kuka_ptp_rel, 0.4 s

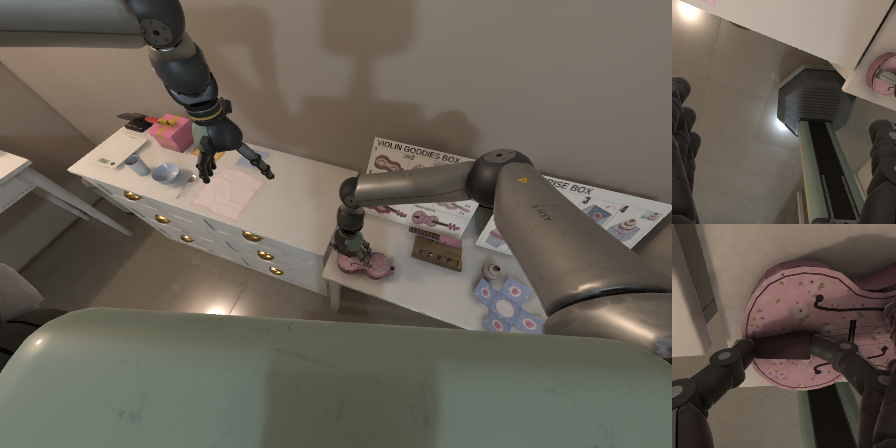R joints 75 9 -113 86 -64 -12 -88, 445 -17 61, -2 0 -100, -27 -96 1, 37, tips 0 -30 145, 23 78 145, 0 25 146, -23 87 141. L joints 130 44 -126 113 -74 23 -117, 494 264 393, 0 0 -100, 0 -100 0, 126, tips 0 76 145, 23 -74 147, 0 -74 147, -23 -74 147. Torso joints 867. Base. Camera 123 5 798, 51 3 -86, 6 -100 0

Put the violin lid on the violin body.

R: PTP_REL {A1 -0.20, A2 -0.30, A3 -0.09, A4 -0.77, A5 0.21, A6 0.14, A7 -0.41}
R: GRIP(22.3)
